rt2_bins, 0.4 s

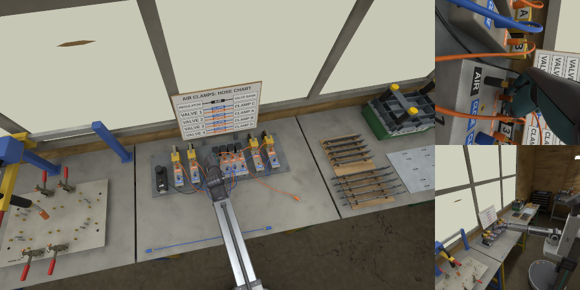R 980 33 74, 46 -58 -68, 77 64 -3, 0, tips 12 40 121, 16 64 122, 7 33 72, -8 29 66, -17 31 58. Base. Camera 496 102 1165, 47 -7 -88, -19 -98 -2

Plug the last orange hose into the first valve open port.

0 128 129 130 128 128 128 229 128 112 131 127 140 130 128 131 137 127 129 133 126 129 135 128 128 128
